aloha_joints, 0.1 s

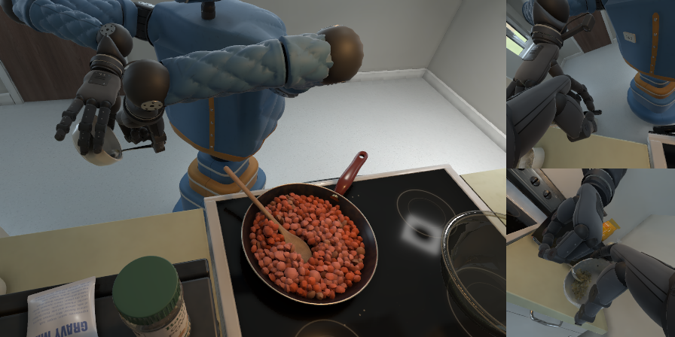R joints 118 22 -90 120 -136 70 -106, 513 53 201, 48 13 -87, 70 53 47, 96, tips 11 -14 120, 30 110 121, 6 107 127, -22 144 97. L joints 144 35 -126 96 -25 68 118, 456 135 185, -4 10 -99, 22 97 9, 0, tips 16 -35 108, 24 -51 109, 6 -44 69, -13 -41 62. Torso joints 296. Camera 772 538 644, -61 -31 -73, -52 85 8
[2.510, 0.606, -2.195, 1.682, -0.428, 1.184, 2.057, 0.00, 0.016, -0.035, 0.108, 0.024, -0.051, 0.109, 0.006, -0.044, 0.069, -0.013, -0.041, 0.062, 2.056, 0.377, -1.574, 2.092, -2.375, 1.230, -1.847, 1.00, 0.011, -0.014, 0.120, 0.030, 0.110, 0.121, 0.006, 0.107, 0.127, -0.022, 0.144, 0.097, 0.296]

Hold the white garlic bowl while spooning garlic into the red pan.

[2.538, 0.593, -2.168, 1.718, -0.557, 1.179, 2.077, 0.00, 0.018, -0.039, 0.106, 0.024, -0.048, 0.107, 0.006, -0.044, 0.069, -0.013, -0.041, 0.061, 2.057, 0.378, -1.573, 2.093, -2.373, 1.231, -1.848, 0.95, 0.012, 0.003, 0.125, 0.028, 0.098, 0.125, 0.006, 0.094, 0.128, -0.022, 0.144, 0.097, 0.295]
